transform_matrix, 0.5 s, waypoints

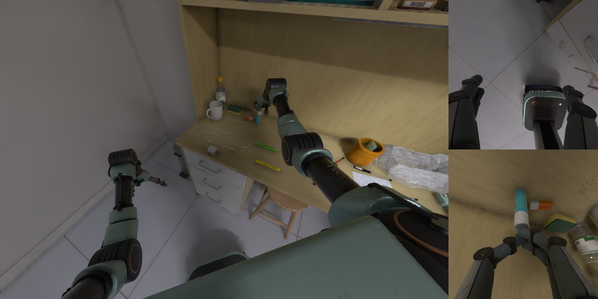R 789 -433 877, 58 -13 -80, 25 97 2, 0, tips 0 -7 144, 12 0 143, -12 3 146. L 542 238 702, 0 0 -100, 0 -100 0, 126, tips 0 75 145, 12 -74 147, -12 -74 147. Camera 126 -20 1373, 62 -18 -76, -28 -96 0
right matrix: -0.774 0.250 0.582 0.789 0.214 0.968 -0.131 -0.433 -0.596 0.023 -0.803 0.877; gripper: 0.000; thumb: 0.000 -0.007 0.144; index: 0.012 0.000 0.143; middle: -0.012 0.003 0.146
left matrix: 1.000 0.000 0.000 0.542 0.000 -1.000 0.000 0.238 0.000 0.000 -1.000 0.702; gripper: 0.126; thumb: 0.000 0.075 0.145; index: 0.012 -0.074 0.147; middle: -0.012 -0.074 0.147

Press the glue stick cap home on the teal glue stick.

right matrix: -0.785 0.251 0.566 0.784 0.218 0.968 -0.127 -0.432 -0.579 0.023 -0.815 0.851; thumb: 0.000 -0.007 0.143; index: 0.012 0.004 0.146; middle: -0.012 0.004 0.146
left matrix: 1.000 -0.001 -0.002 0.543 -0.001 -1.000 0.002 0.237 -0.002 -0.002 -1.000 0.702
